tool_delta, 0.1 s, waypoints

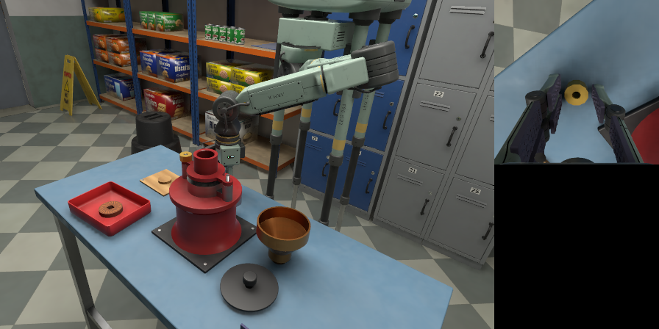R -37 491 775, 0 100 0, 27 0 -96, 37. Camera 512, 2 47 88, 100 -5 0

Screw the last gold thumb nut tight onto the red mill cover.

R500500499500500500463
